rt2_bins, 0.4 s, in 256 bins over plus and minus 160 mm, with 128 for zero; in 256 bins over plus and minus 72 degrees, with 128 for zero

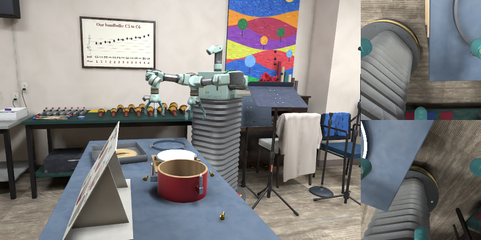R 528 -214 177, 0 0 -100, -66 -75 0, 119, tips 0 -68 147, 59 34 147, -58 33 147. L 434 65 176, 1 1 -100, 98 -18 0, 120, tips 0 68 147, 58 -34 147, -59 -34 146. Base. Camera 1808 1029 462, -77 -61 -18, -62 78 2

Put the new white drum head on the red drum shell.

0 128 128 128 128 128 128 40 128 128 128 128 128 128 128 128 128 128 128 128 128 128 128 40 128 128 128 128 128 128 128 128 128 155 194 120
